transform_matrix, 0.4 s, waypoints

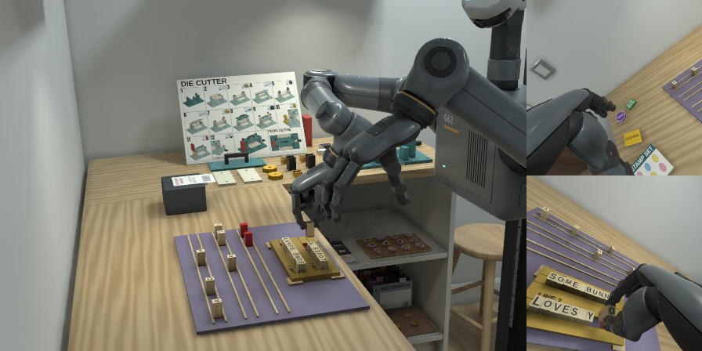R 448 -95 907, 2 2 -100, 94 -34 1, 4, tips 16 31 124, 25 59 125, 6 44 67, -13 41 60. L 504 337 1110, 0 0 -100, -100 0 0, 96, tips 17 13 122, 29 -106 123, 6 -107 125, -18 -107 121. Camera 875 1169 1449, -24 -92 -31, -96 26 -4
right matrix: 0.335 0.942 0.016 0.448 0.942 -0.336 0.017 -0.095 0.021 0.009 -1.000 0.907; gripper: 0.004; thumb: 0.016 0.031 0.124; index: 0.025 0.059 0.125; middle: 0.006 0.044 0.067; ring: -0.013 0.041 0.060
left matrix: 0.000 -1.000 -0.001 0.504 -1.000 0.000 0.000 0.337 0.000 0.001 -1.000 1.110; gripper: 0.096; thumb: 0.017 0.013 0.122; index: 0.029 -0.106 0.123; middle: 0.006 -0.107 0.125; ring: -0.018 -0.107 0.121

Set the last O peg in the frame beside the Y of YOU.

right matrix: 0.345 0.939 0.009 0.449 0.939 -0.345 0.014 -0.095 0.016 0.004 -1.000 0.875; gripper: 0.000; thumb: 0.017 0.038 0.122; index: 0.024 0.052 0.123; ring: -0.013 0.042 0.060
left matrix: 0.000 -1.000 -0.001 0.504 -1.000 0.000 0.000 0.337 0.000 0.001 -1.000 1.111
